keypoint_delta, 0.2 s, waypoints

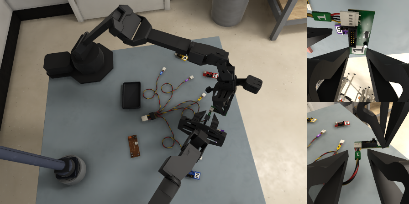R 126 796 328, 38 52 76, 90 -1 -44, 28. L 186 803 346, 15 88 -46, 42 36 83, 24. Camera 1740, -8 90 44, 100 8 0

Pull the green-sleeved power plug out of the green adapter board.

R500500500504500498496500502 L500500500496496492504504508
